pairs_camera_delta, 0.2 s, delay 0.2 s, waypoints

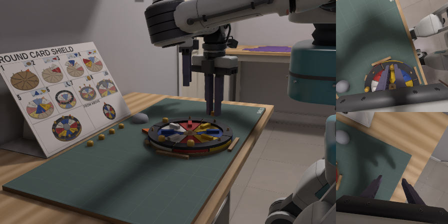R 76 -122 1275, 3 96 29, 17 -29 94, 71. L 138 -3 982, 3 96 29, 77 16 -62, 16. Base. Camera 359, -2 -96 -29

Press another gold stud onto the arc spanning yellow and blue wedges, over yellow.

R: position x=+0 y=+0 z=-1 rotation rx=+0.1 ry=-0.5 rz=+0.0 | L: position x=+4 y=+3 z=+2 rotation rx=+0.1 ry=+0.1 rz=-0.1 grip=-16 | base forward=+0 left=+0 turn_left=+0.0
